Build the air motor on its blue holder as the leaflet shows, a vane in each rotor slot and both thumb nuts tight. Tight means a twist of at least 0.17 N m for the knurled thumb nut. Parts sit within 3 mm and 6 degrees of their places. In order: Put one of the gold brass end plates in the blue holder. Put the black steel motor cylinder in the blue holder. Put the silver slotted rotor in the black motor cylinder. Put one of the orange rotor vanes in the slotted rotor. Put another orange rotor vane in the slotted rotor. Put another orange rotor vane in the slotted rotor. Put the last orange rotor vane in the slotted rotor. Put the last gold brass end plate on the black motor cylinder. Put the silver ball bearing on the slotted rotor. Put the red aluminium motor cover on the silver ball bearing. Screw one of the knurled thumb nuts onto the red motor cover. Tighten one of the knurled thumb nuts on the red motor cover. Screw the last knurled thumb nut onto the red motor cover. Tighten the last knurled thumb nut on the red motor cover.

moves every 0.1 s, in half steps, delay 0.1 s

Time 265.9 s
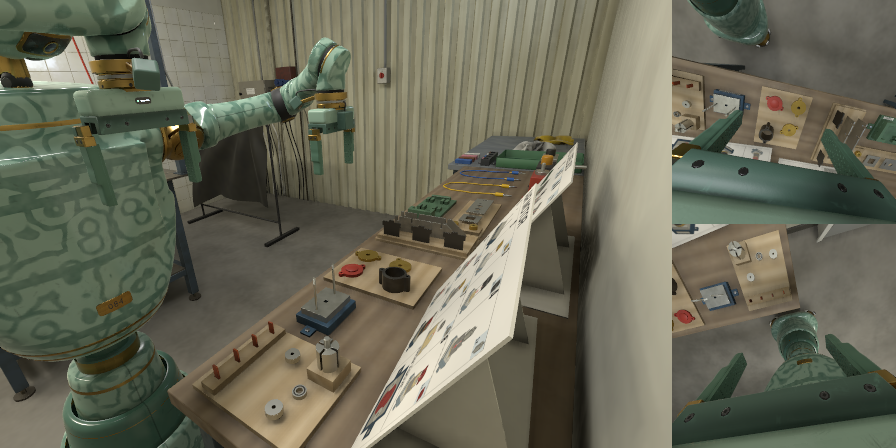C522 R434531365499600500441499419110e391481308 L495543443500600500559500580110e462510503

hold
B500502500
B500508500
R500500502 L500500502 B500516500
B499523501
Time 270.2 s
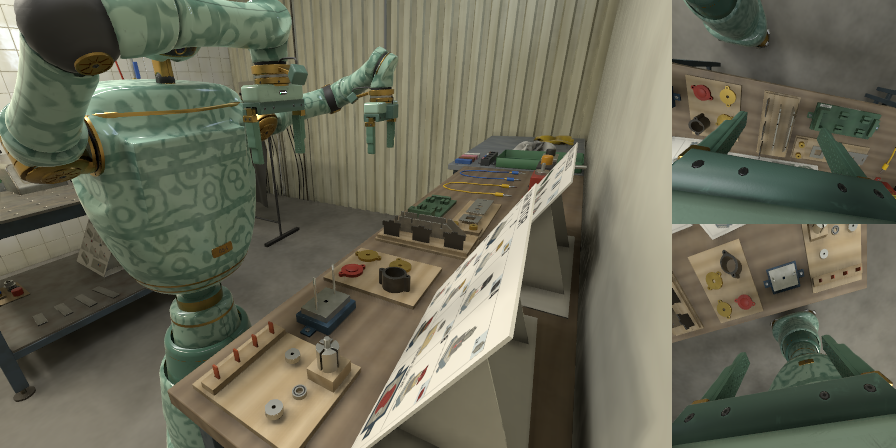C522 R471532413499600500431499427072e425482357 L529545492499600500566500575086e497508554

R521522402500560500460 L475540417500544500500
R525528394500568500463 L473550411499550498500
R526532393499574498500 L473556411499556498500
R525534394499578498500 L474562415497560500500
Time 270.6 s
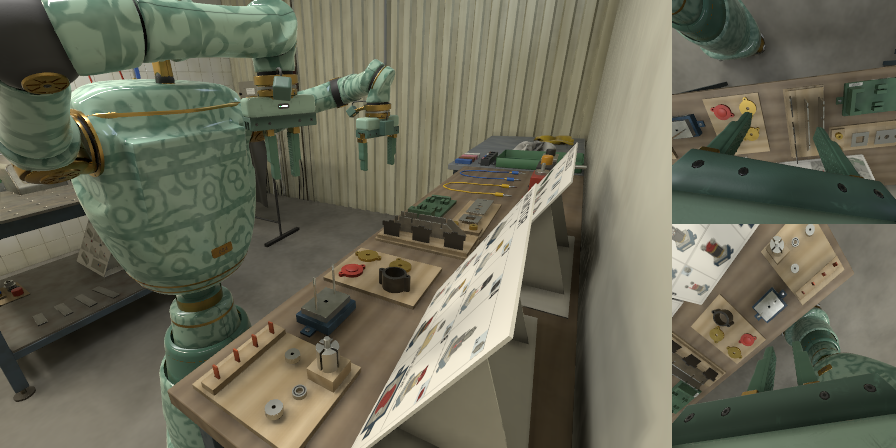C522 R476538390499600500405499469024e419487347 L523555474500600501589500546086e505504544

R524536392500584500500 L475568417497562500500
R523540395500586500500 L476572421499562498500
R524544396497586500500 L478578428499562498500
R524548399497586500500 L479582434498560501500e531526436
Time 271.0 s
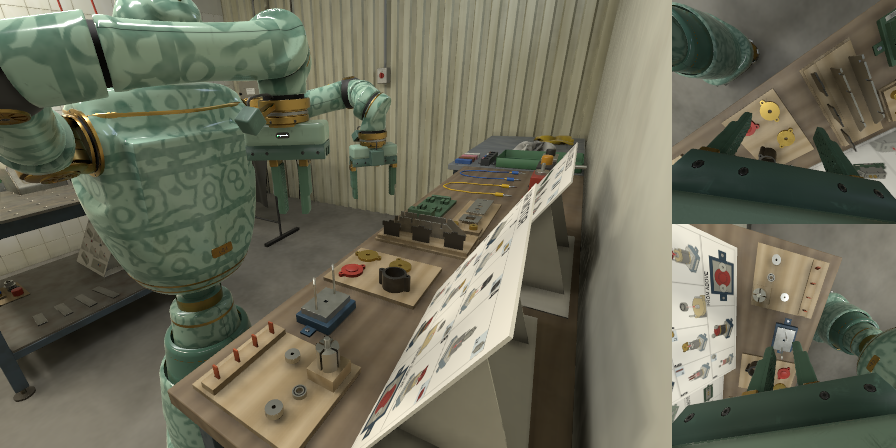C522 R480545370499600501403499524024e415492341 L519569459500600501600500507086e512505532

R522552400499586498500 L481586442498558501500
R522558403499582498500 L486584456499554498500
R521562409499578498500 L491576470499548498500
R518566426499570498500 L494558485497540500500
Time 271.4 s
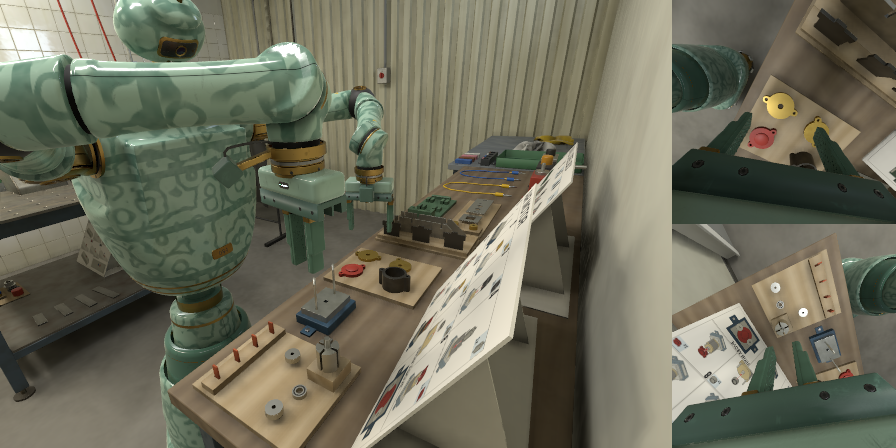C522 R485557349499600500436499577024e414501337 L515587448500600501594501466086e518512518

R515566442499564498500 L498540494497532500500
R510554466499554498500 L500518500499518498500
R504538485499544498500
R502520496499524498500 L498500501
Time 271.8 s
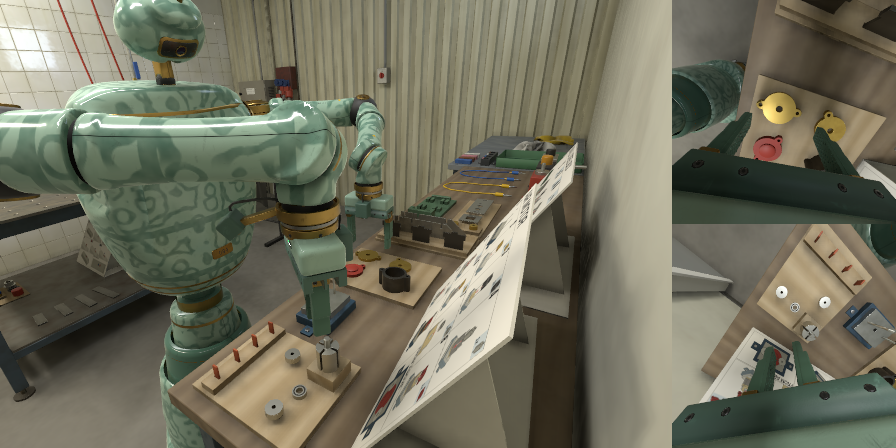C522 R488571338500600500479500598024e416511336 L515594446500600500586500448086e519518515

hold
R501498502500500500500
hold
hold
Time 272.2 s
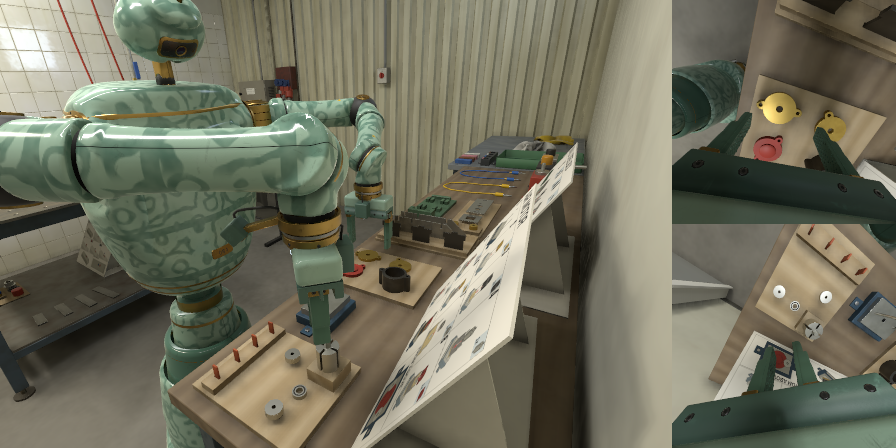C522 R488572338500600500482500598024e416512336 L515594446500600500586500449086e519518515

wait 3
R498498501 L501498502
hold
L498498501
hold
hold
